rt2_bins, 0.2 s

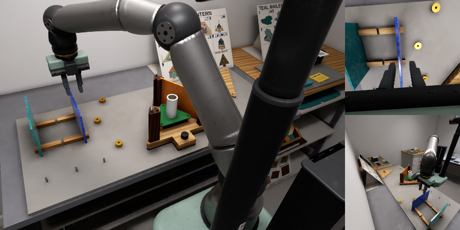R 544 285 176, 0 0 -100, 2 -100 0, 28. Base. Camera -210 366 660, 66 -40 -63, -48 -88 6

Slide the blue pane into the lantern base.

0 130 134 119 128 128 126 191 128 128 128
